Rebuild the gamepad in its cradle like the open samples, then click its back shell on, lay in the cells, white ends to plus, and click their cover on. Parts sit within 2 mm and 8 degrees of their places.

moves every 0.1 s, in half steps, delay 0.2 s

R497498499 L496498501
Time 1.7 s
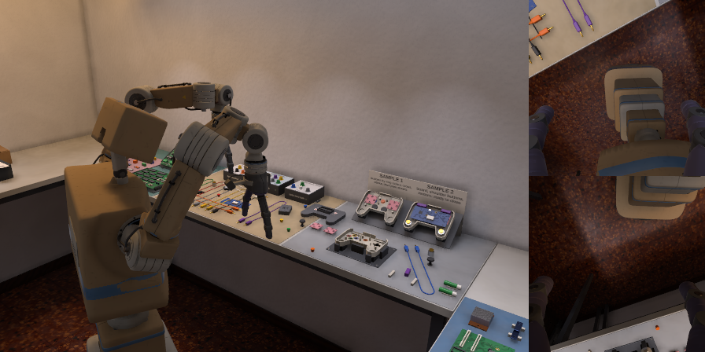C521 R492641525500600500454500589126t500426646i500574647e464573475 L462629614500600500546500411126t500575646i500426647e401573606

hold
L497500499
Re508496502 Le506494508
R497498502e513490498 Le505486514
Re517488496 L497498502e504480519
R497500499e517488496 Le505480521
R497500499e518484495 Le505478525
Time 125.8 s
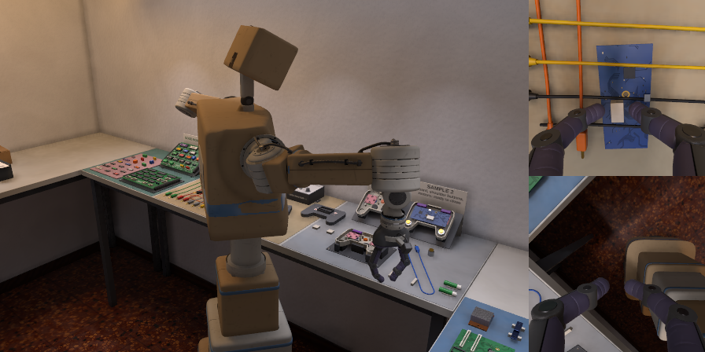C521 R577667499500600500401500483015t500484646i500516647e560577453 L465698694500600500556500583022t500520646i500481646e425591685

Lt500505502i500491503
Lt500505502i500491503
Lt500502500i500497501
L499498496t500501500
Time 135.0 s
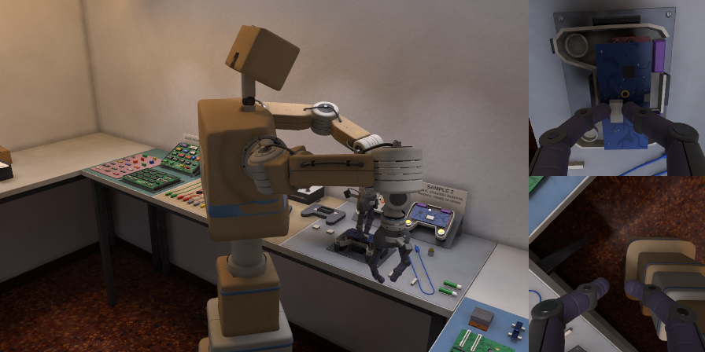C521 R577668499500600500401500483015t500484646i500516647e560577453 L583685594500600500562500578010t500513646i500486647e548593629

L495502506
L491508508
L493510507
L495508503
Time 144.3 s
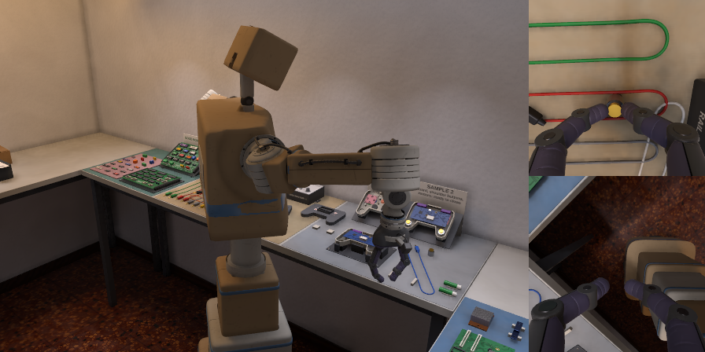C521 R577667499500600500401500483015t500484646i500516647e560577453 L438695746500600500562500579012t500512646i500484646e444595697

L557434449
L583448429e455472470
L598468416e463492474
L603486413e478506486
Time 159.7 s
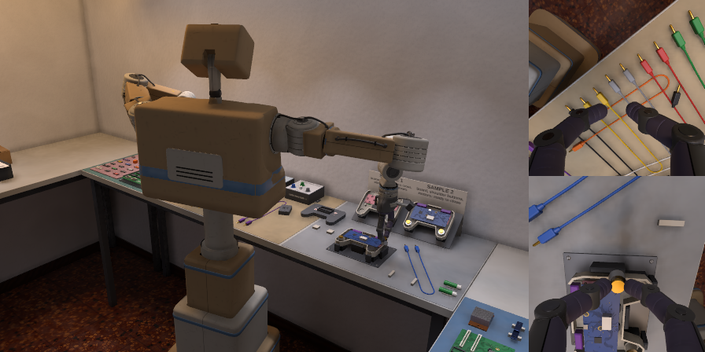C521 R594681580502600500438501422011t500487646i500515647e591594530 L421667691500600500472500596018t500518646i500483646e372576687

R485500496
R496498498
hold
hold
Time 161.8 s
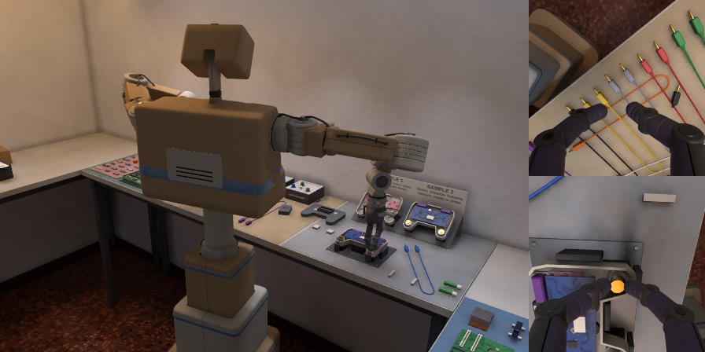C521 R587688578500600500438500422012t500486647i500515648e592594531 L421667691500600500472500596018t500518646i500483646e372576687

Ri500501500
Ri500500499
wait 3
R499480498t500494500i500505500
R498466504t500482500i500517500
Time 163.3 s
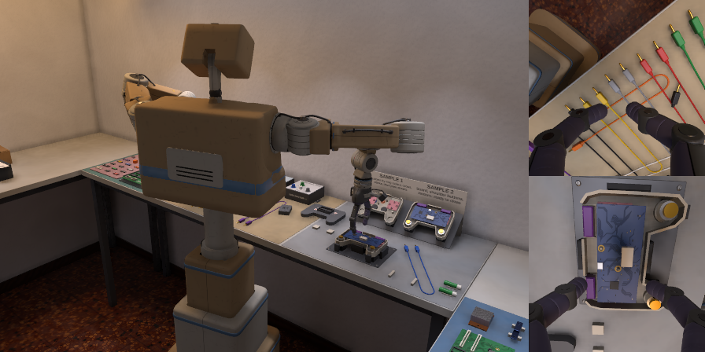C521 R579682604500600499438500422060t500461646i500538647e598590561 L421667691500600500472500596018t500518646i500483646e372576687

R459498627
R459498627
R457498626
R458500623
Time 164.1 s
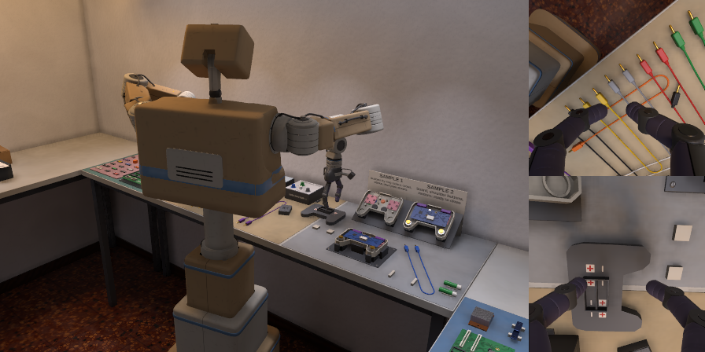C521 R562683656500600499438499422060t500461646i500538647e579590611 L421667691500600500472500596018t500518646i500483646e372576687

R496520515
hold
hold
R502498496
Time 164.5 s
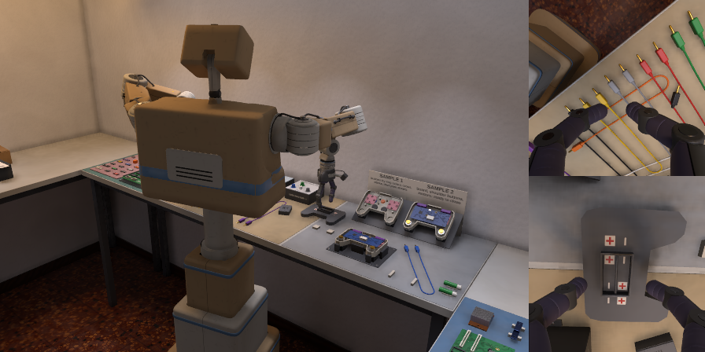C521 R559689666500600499438499422060t500461646i500538647e570594619 L421667691500600500472500596018t500518646i500483646e372576687

R502500496t500505500i500495500
R504510495
R503522493502502499500t500505500i500495500
R503526493t500505500i500495500
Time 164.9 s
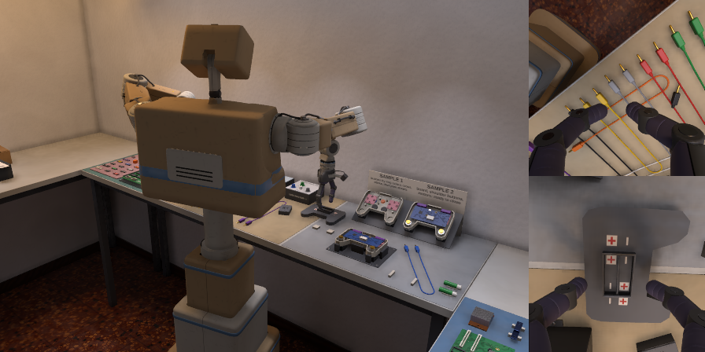C521 R559689666500600500438500422059t500462646i500538647e570594619 L421667691500600500472500596018t500518646i500483646e372576687

R501520494t500505500i500495500
Rt500505500i500495500
R501502497t500506500i500494500
Rt500506500
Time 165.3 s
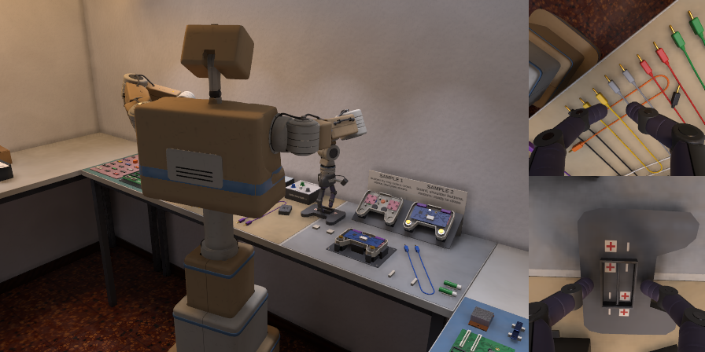C521 R560694665501600500437501422046t500469646i500531647e570597619 L421667691500600500472500596018t500518646i500483646e372576687

Rt500506500i500495500
Rt500501500i500494500
hold
Ri500494499
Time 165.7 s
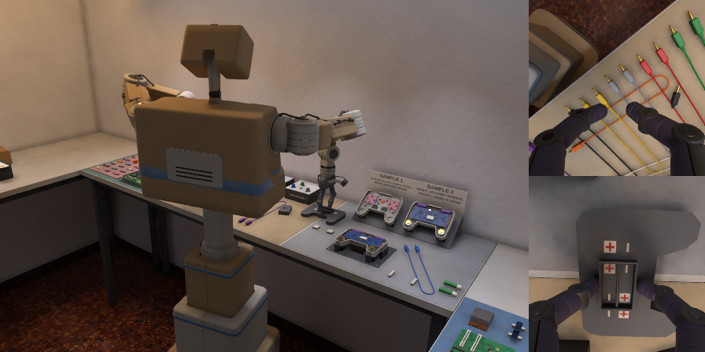C521 R560694666501600500437500422036t500475647i500528647e570598619 L421667691500600500472500596018t500518646i500483646e372576687

Ri500494499
R501498497t500504499i500495499
R501492497t500507498i500493498
R501480497
R502452492i500493498
R504428485
R514404471e531432474
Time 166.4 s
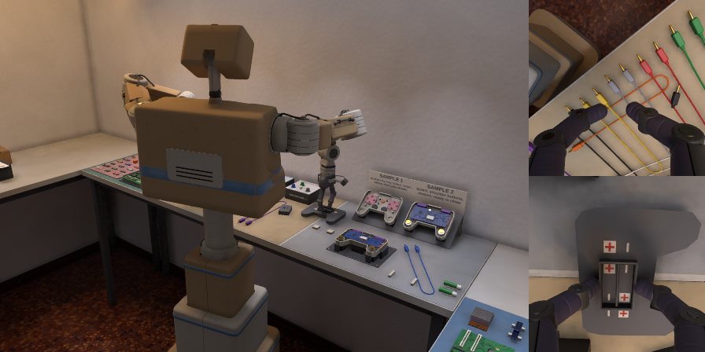C521 R560693666501600500437501422034t500475646i500526647e570597619 L421667691500600500472500596018t500518646i500483646e372576687

R526400453e540424459
R541420429e549430440
R553452408e556450423
R561476393e562472407
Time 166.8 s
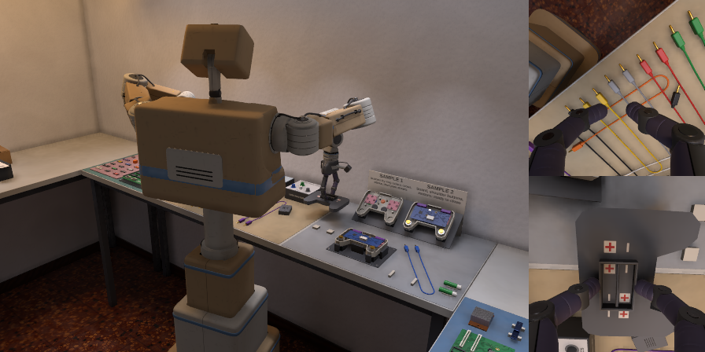C521 R562676661501600501437502422034t500475646i500526647e577584613 L421667691500600500472500596018t500518646i500483646e372576687

R562492392e557492403
R563498390
R562500392498500501500
R561504393
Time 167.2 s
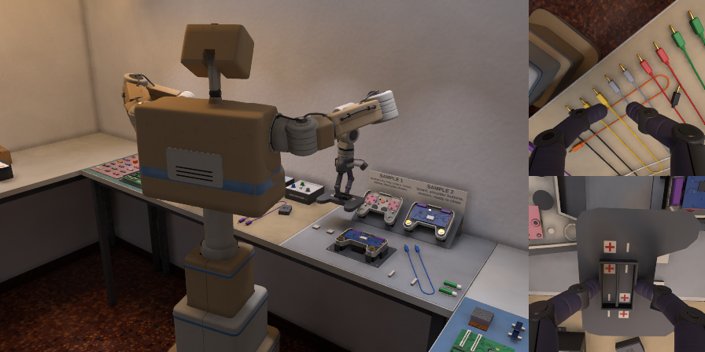C521 R574670641501600501437501422034t500475646i500526647e590578594 L421667691500600500472500596018t500518646i500483646e372576687

R559512395
R550524410
R540536427
R525538454
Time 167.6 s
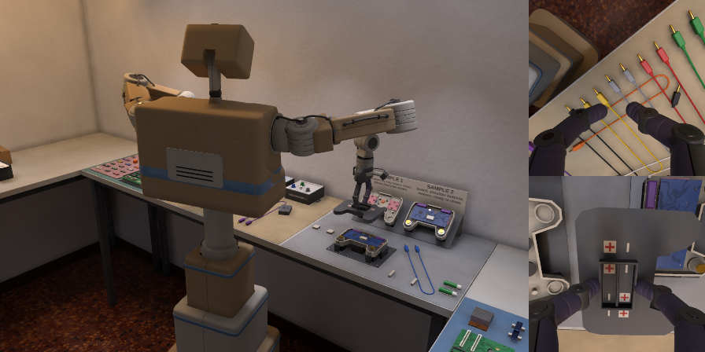C521 R586671619500600501437501422034t500475646i500526647e597581571 L421667691500600500472500596018t500518646i500483646e372576687

R515536475
R504520492
R499506496
hold
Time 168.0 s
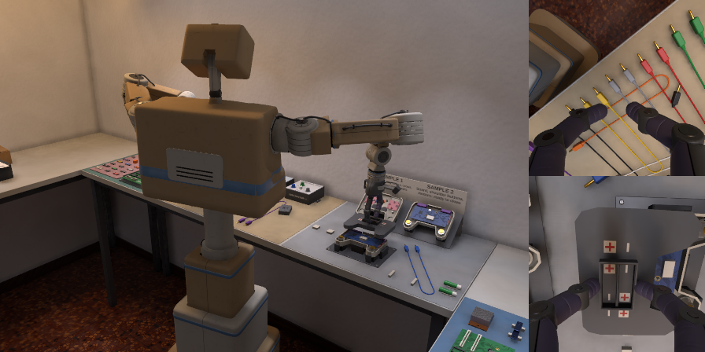C521 R593679609500600501437500422034t500475646i500526647e598586561 L421667691500600500472500596018t500518646i500483646e372576687

hold
R484496484
R470496470
R463498460
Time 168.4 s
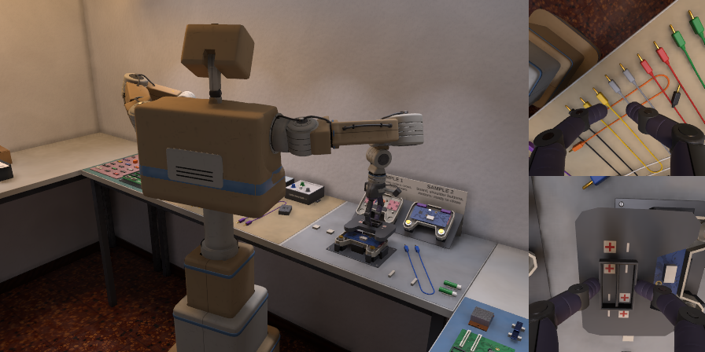C521 R593680608500600500437500422034t500475646i500526647e598586561 L421667691500600500472500596018t500518646i500483646e372576687

R462502458
R468506464
R476506475
R485508486
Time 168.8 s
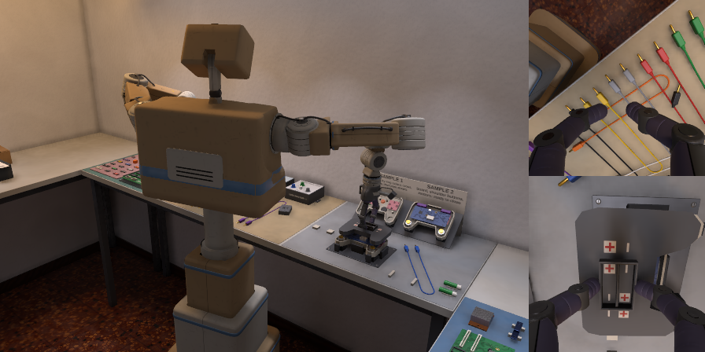C521 R587681601501600501437501422034t500475646i500526647e598588554 L421667691500600500472500596018t500518646i500483646e372576687

R494508495
R499508498
R499506498
R499504498
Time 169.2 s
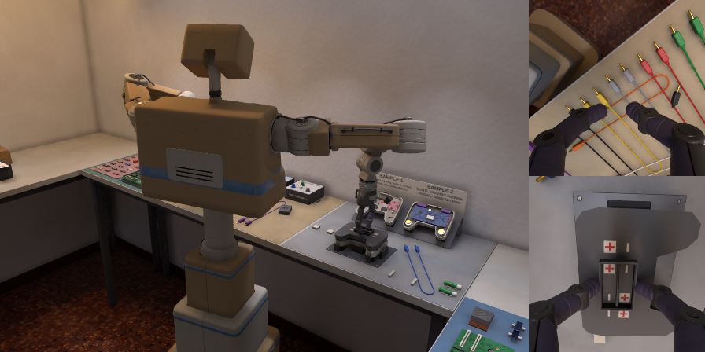C521 R584683598500600500437501422034t500475646i500526647e598589553 L421667691500600500472500596018t500518646i500483646e372576687

R499502498
hold
hold
hold
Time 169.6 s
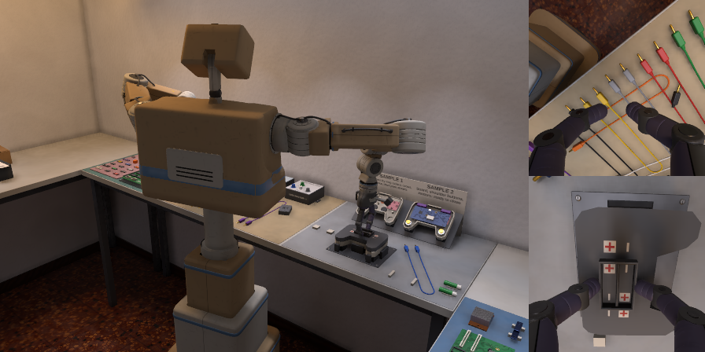C521 R584684598500600500437500422034t500475646i500526647e598590553 L421667691500600500472500596018t500518646i500483646e372576687

R497500499
R497502499
R497506499
R497512499
R497516499
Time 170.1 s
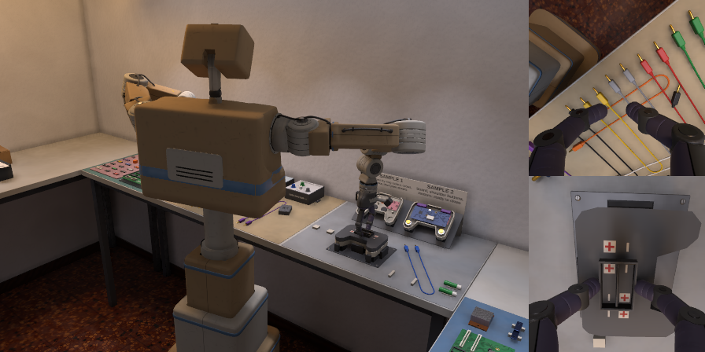C521 R584685598500600500437500422034t500475646i500526646e598590553 L421667691500600500472500596018t500518646i500483646e372576687

R499522498
R499526498
R496526498
hold
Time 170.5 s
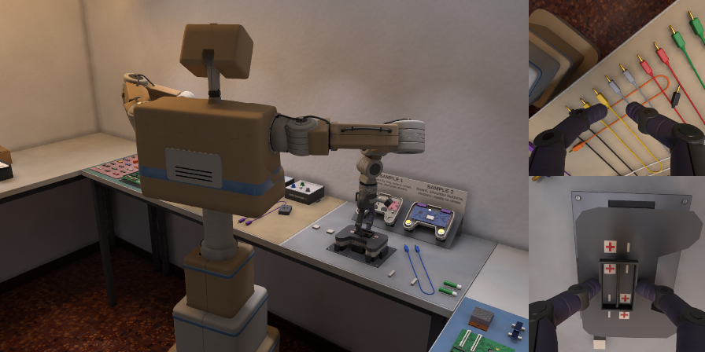C521 R584685598501600500437501422034t500476645i500527645e598590554 L421667691500600500472500596018t500518646i500483646e372576687

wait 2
R496512498t500504500i500493501
R496498498t500503500i500494501
R496494498t500503500i500495501
R496492498t500502500
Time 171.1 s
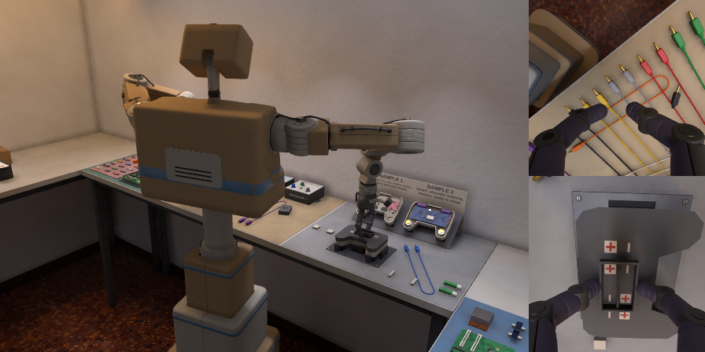C521 R584685598501600500437501422034t500476645i500527645e598590554 L421667691500600500472500596018t500518646i500483646e373576687

Ri500496500
hold
hold
Ri500497499
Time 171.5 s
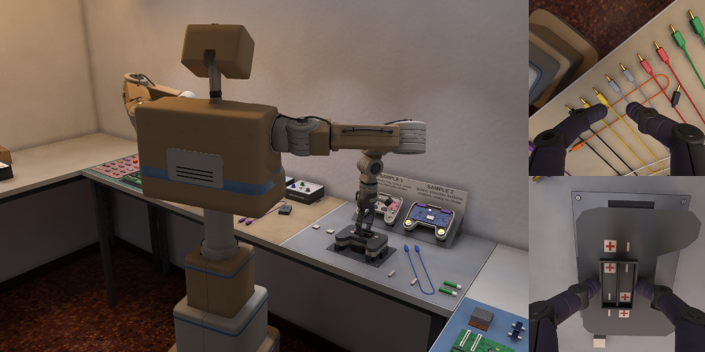C521 R584685598500600500437500422035t500475646i500526647e598590553 L421667691500600500472500596018t500518646i500483646e372576687

Rt500502500
Rt500501500i500499500
Rt500499500i500501500
Rt500497500i500503500
Rt500495500i500505500
Rt500495500
hold
Ri500501500
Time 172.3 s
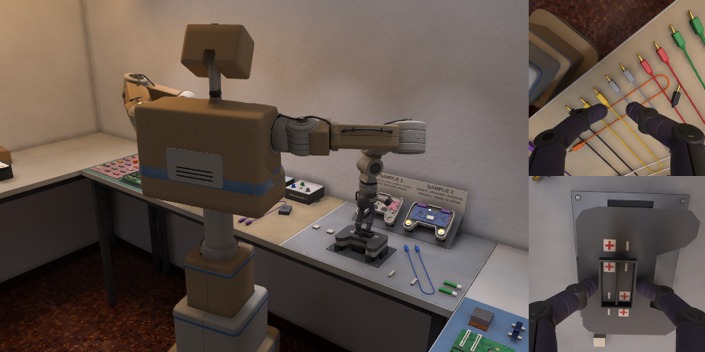C521 R584684598500600500437500422041t500472646i500529647e598590553 L421667691500600500472500596018t500518646i500483646e372576687

hold
hold
R499482498t500489500i500511500
R503468493500502500500t500487500i500513500
R521466474500510500500
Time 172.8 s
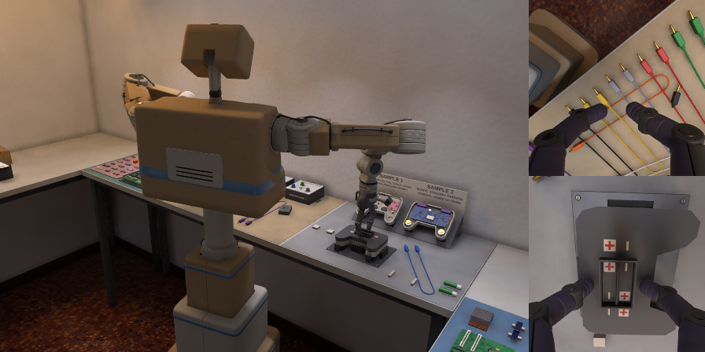C521 R584684598500600500437500422046t500468646i500531647e598590553 L421667691500600500472500596018t500518646i500483646e372576687

R544474451500524500500
R564484427500540500500
R577490414500554500500
R581496406500564500500
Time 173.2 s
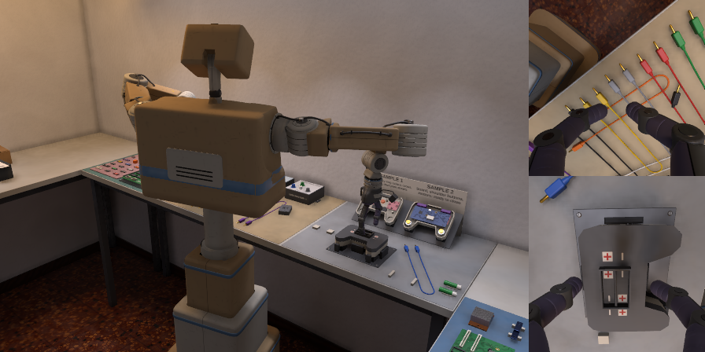C521 R588679593500600501431501427071t500456646i500543647e596590544 L421667691500600500472500596018t500518646i500483646e372576687

R583498405498570501500e471508435
R584498407497576499500e477488453
R586496405498580497500e483474468 Le503502501
R584498407498580497500e488472479 Le500502500
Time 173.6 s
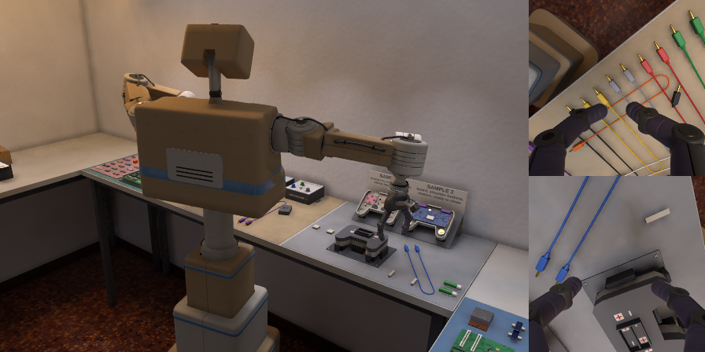C521 R605678575499600501407499463072t500455646i500544647e589595527 L421667691500600500472500596018t500518646i500483646e372576687

R585498408499578498500e497472495
R585506411499574498500e506484508
R581520413499568498500e515496521
R567538428499554498500
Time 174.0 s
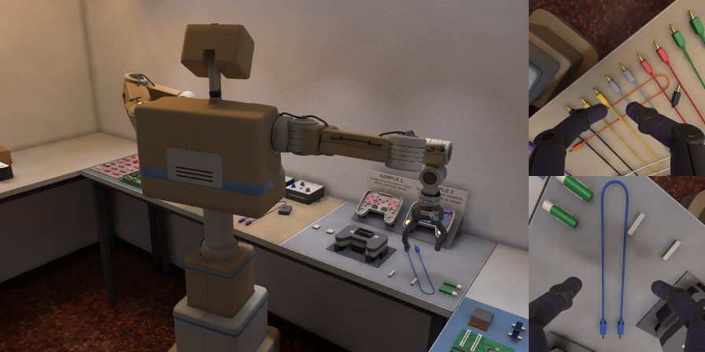C521 R622678556499600501402499518072t500455646i500544647e587590522 L421667691500600500472500596018t500518646i500483646e372576687

R551552443499542498500
R532558466498530497500
R516550482498518497500
R504532492499510498500
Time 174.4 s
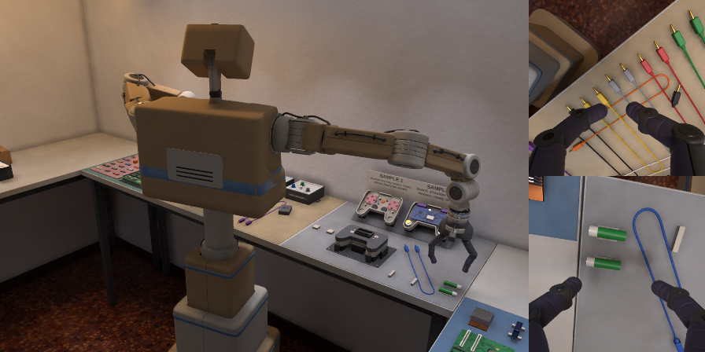C521 R636685541499600501417498555072t500455646i500544647e590591528 L421667691500600500472500596018t500518646i500483646e372576687

R499510498501504497500
hold
hold
hold
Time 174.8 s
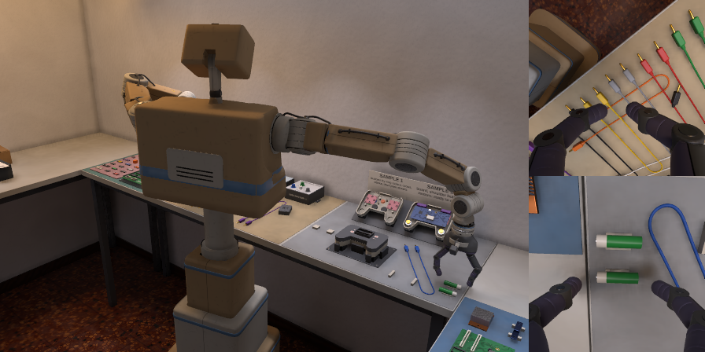C521 R639693538499600500422499563072t500455646i500544647e592594532 L421667691500600500472500596018t500518646i500483646e372576687

hold
hold
R498496501
hold
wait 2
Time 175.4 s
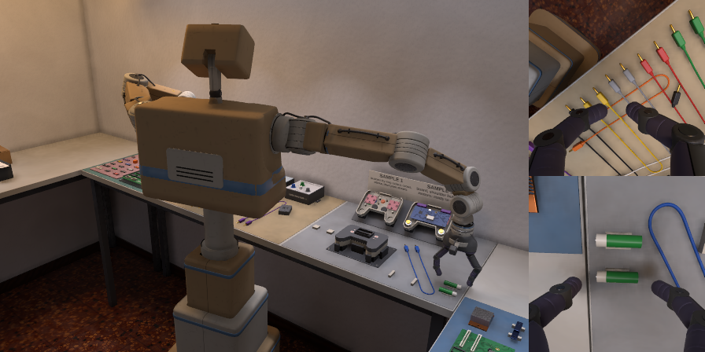C521 R639693539500600500422500563072t500455646i500544647e592593531 L421667691500600500472500596018t500518646i500483646e372576687

R497510499t500504500i500495500
R497522499
R497524499t500505500
R496518498t500505500i500495500
